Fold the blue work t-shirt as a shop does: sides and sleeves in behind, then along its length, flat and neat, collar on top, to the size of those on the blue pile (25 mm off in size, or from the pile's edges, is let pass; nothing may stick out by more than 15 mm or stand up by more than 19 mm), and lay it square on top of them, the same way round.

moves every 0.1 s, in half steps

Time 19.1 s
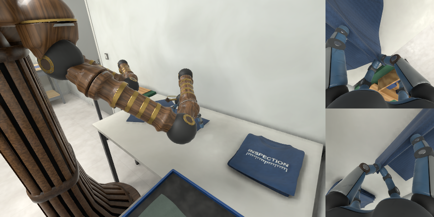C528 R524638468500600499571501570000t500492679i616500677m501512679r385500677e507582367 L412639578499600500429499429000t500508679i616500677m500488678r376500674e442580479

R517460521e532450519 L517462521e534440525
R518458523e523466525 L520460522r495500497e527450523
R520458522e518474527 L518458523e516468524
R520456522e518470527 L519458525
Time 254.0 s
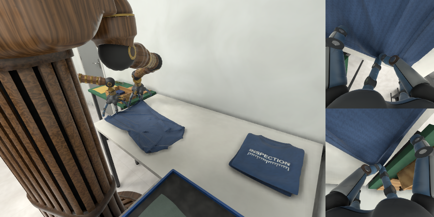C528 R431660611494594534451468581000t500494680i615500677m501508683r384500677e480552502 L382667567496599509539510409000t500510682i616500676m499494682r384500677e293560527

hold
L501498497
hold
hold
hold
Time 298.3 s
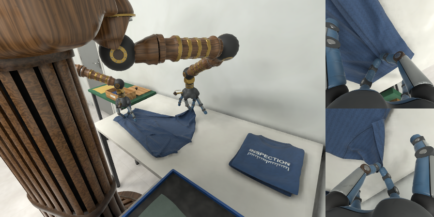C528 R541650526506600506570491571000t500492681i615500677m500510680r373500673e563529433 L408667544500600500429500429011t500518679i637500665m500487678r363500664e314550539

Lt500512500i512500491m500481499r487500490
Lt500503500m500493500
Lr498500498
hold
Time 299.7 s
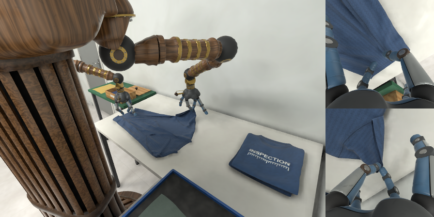C528 R544653528507599507570490570000t500492681i615500677m500510680r373500673e562531434 L409655543500600500429500429030t500525679i646500658m500475679r354500657e312544540

R511510511 L520462476498504501500
R511510511 L533460465500506500500
R511510511502500499500 L548462454500510500500e547484515
R511508511503500497500 L559466445500512500500
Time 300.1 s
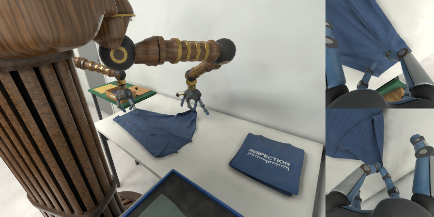C528 R547655531508599508570489570000t500492681i615500677m500510680r373500673e561534435 L417647535500600500425500434030t500525679i646500658m500475679r354500657e318540543

R511508511 L565470438500512500500
R509508511e492508518 L567478433500512500500e574504510
R508508510502500499500 L566488435500512500500e579508508
R508506510503500497500 L563494439500512500500e578510504
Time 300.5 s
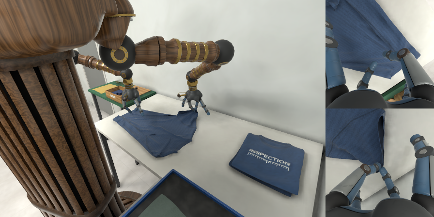C528 R550658534509599509570487570000t500492681i615500677m500510680r373500673e560535437 L432643521500600501420500441030t500525679i646500658m500475679r354500657e334540545

R506506508 L563498439499512498500e576514501
R504502505 L563500439499512498500e579514497
R501500502 L565500438500512500500e582516494
L567498437500514500500e587514490
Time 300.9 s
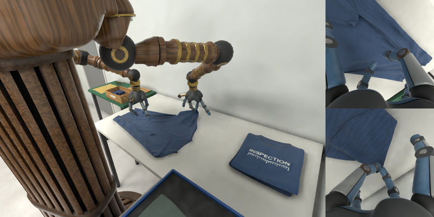C528 R551659535510599510570486570000t500492681i615500677m500511680r373500673e560536438 L447643508500600500414500448030t500525679i646500658m500475679r354500657e352543544

L567500437499514498500e585514486
L567500437499512498500e582514483
L566500440499512498500e582514479
L565500443499512498500e581508477
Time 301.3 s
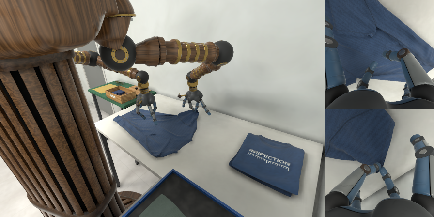C528 R551659535510599510570486570000t500492681i615500677m500511680r373500673e560536439 L462643494500600500410500457030t500525679i646500658m500475679r354500657e371545540

L563502443499512498500
L559502445502510499500
L556502448502508499500
L554504453499508498500e563508469
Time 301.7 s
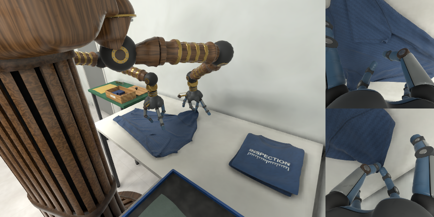C528 R551659535510599510570486570000t500492681i615500677m500511680r373500673e560536439 L474644484499600500407499463030t500525679i646500658m500475679r354500657e387547534

L551512457499508498500e559508469
L548520458499506498500e553516467
L543528463499504498500e545520468
L539528469501504497500
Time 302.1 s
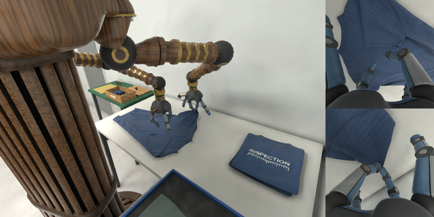C528 R551659535510599510570486570000t500492681i615500677m500511680r373500673e559536439 L486649475499600500405499468030t500525679i646500658m500475679r354500657e400550527

L535528470501504497500
L532528472501504497500
L527524476
L521520483499502498500
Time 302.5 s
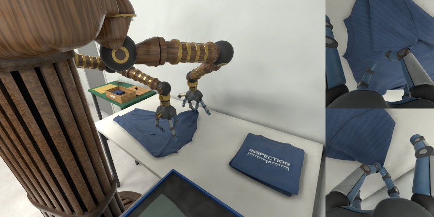C528 R551659535510599510570486570000t500492681i615500677m500511680r373500673e559536439 L493655469500600500405500470030t500525679i646500658m500475679r354500657e407554520

L511510489
hold
hold
hold
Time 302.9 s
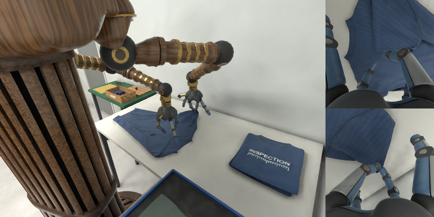C528 R551659535510599510570486570000t500492681i615500677m500511680r373500673e559536439 L495656468500600500404500471030t500525679i646500658m500475679r354500657e408556518

hold
hold
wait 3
L498510501500496500500
L498520501500492500500
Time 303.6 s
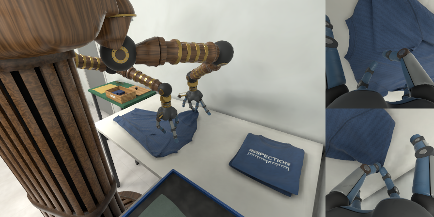C528 R551659535510599510570486570000t500492681i615500677m500511680r373500673e559536439 L495657468500600500405500469030t500525679i646500658m500475679r354500657e408556518

L497528499500490500500e506514489
R499496498 L497532499502490499500e506514489
L498534501502488499500e504520488
L497534499500488500500e502522488
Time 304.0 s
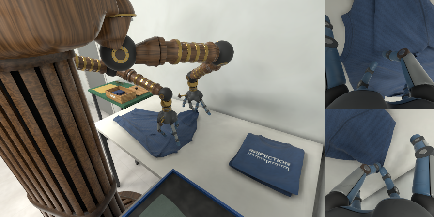C528 R551659535510599510570486570000t500492681i615500677m500511680r373500673e560536439 L495665469500600500408500462030t500525679i646500658m500475679r354500657e409560516

L498528501499490498500
L497524499499492498500
L497512499
hold
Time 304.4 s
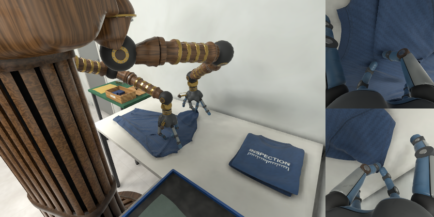C528 R551658535510599510570486570000t500492681i615500677m500511680r373500673e560536439 L495670469500600499410500456029t500524679i646500658m500475679r354500657e408563515

L497500499502500499500
hold
Lt500501500
Lt500498500m500503500
L497500499t500496500m500505500
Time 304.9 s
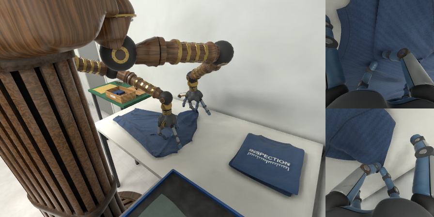C528 R551659535510599510570486570000t500492681i615500677m500511680r373500673e560536439 L495670469500600500410500456029t500524678i646500658m500476679r354500657e409563515

L495500498
L494500496t500496501m500505500
L494500496t500496501m500505500
L492500497t500496501m500505500
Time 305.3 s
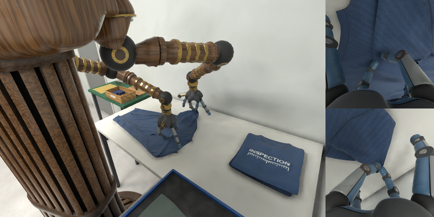C528 R551658535510599510570486570000t500492680i615500677m500511680r373500673e560536439 L494670468500600500410500456017t500518679i646500658m500481679r354500657e408563515

L492500497t500495500m500506500
L492500497t500495500m500506500
L492500497t500495500m500506499
L492500497t500495500m500507499
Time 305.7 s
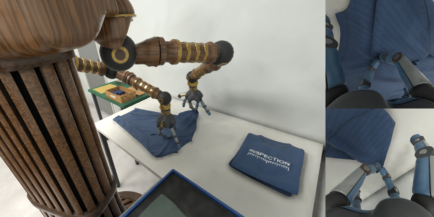C528 R551659535510599510570486570000t500492681i615500677m500511680r373500673e560536439 L493669468500600500410500456005t500512679i646500658m500487680r354500657e408563516

Lt500495500m500507499
L495500498t500495500m500506500
Lt500499500m500508501
L497502499t500490494i498500501m500516491r503500503
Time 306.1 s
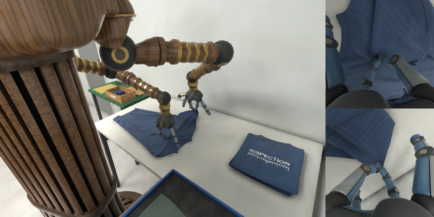C528 R551658535510599510570486570000t500492681i615500677m500511680r373500673e560536439 L492669467500600500410500456000t500509680i646500658m500490682r354500657e407563516

Lt500480488i495500504m500529480r506500505
Lt500472482i493500506m501537469r508500506
Li492500506r508500506
Li492500506m501538471r508500506
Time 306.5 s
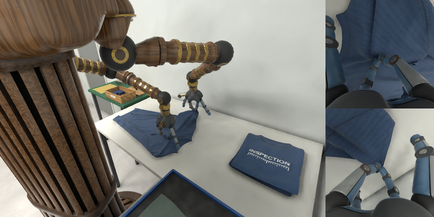C528 R551658535510599510570486570000t500492681i615500677m500511680r373500673e559536439 L492669467500600500410500456000t500507679i640500663m499491681r362500663e407563516

Li492500506r508500505
Li492500505r508500505
L497500499i492500505r508500505
L497496499i492500505r508500505
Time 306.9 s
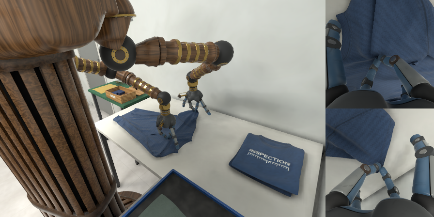C528 R551658535510599510570486570000t500492681i615500677m500511680r373500673e559536439 L492669467500600500410500456000t500507679i631500669m499491681r370500669e407563516

L496490500i492500505r507500504
L496484500i491500505r508500504
L496476500i492500504r507500504
L495470498r506500503
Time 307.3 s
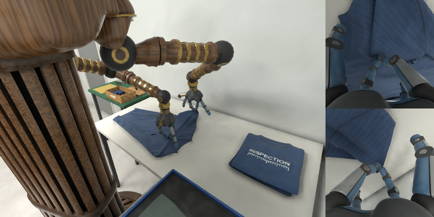C528 R551658535510599510570486570000t500492680i615500677m500511680r373500673e560536439 L492666467500600500410500456000t500507679i620500675m499490681r380500674e407562517

L492462497i496500502r505500503e503480507
L492462497i497500501e502476510
L496476500
hold
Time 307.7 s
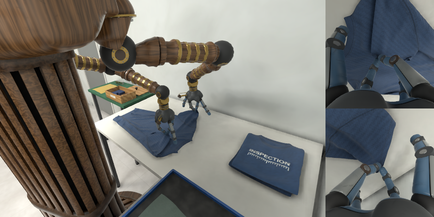C528 R551659535510599510570486570000t500492680i615500677m500511680r373500673e560536439 L491659467500600500410501456000t500507679i616500677m499490681r384500677e406558519

L497498499
hold
hold
L494488500500498500500
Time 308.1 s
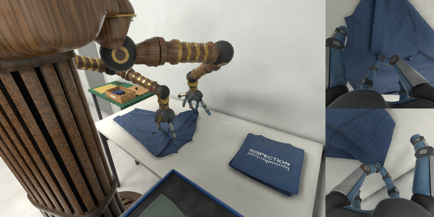C528 R551658535510599510570486570000t500492680i615500677m500511680r373500673e560536439 L491659467500600500410500456000t500507679i615500677m499490681r385500677e406558519

L492476501500496500500
L491470504500494500500
L491468504500494500500
L491468504500494500500
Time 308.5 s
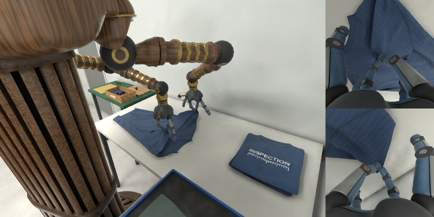C528 R551658535510599510570486570000t500492680i615500677m500511680r373500673e560536439 L490653468500600500412500452000t500507679i615500677m499490681r385500677e404556522

L490468506500494500500
L490470508500492500500e494480511
L492470512500490500500e492480512
L498472520500490500500
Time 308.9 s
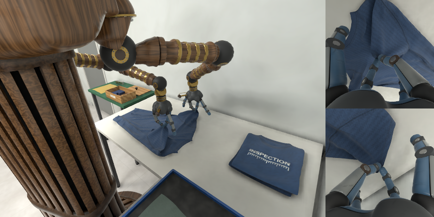C528 R551658535510599510570486570000t500492680i615500677m500511680r373500673e560536439 L488646471501600500416501446000t500507679i615500677m499490681r385500677e402552524

L507474532500488500500
L515480537501488502500
L519490535501488502500
L521504530500490500500
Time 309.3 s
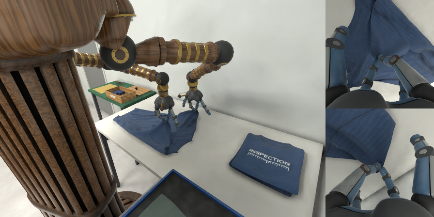C528 R551659535510599510570486570000t500492680i615500677m500511680r373500673e560536439 L492643479500600500421500439000t500507679i615500677m499490681r385500677e402550525

L522514528499492498500e510506492
L522524526500494500500e512508488
L519532525502494499500e514516486
L517536521502494499500e511522485
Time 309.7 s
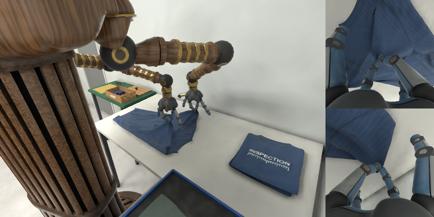C528 R551659535510599510570486570000t500492680i615500677m500511680r373500673e560536439 L497649484499600500424499436000t500507679i615500677m499490681r385500677e404552523

L516536517501494497500e511520485
L512534512
L509532511502496499500
L508532510
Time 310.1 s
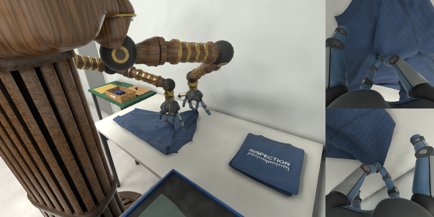C528 R551658535510599510570486570000t500492680i615500677m500511680r373500673e560536439 L501658488499600500426500432000t500507679i615500677m499490681r385500677e406556520

L507532506
L504528505499500498500
L502526504
L501524502501498497500
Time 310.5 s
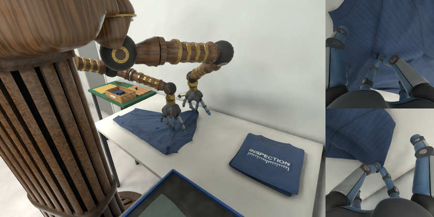C528 R551658535510599510570486570000t500492680i615500677m500511680r373500673e560536439 L502664489500600500426500432000t500507679i615500677m499490681r385500677e407561517

L500522500e511508489
L500510500
L500500500500500500500
L497498499
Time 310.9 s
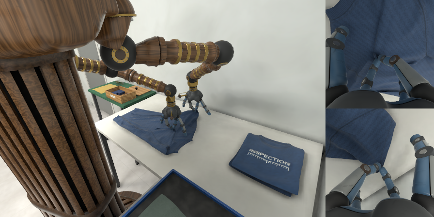C528 R551658535510599510570486570000t500492680i615500677m500511680r373500673e560536439 L503667489500600500427500432000t500507679i615500677m499490681r385500677e408561516

hold
L497498499
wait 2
L497496499
hold
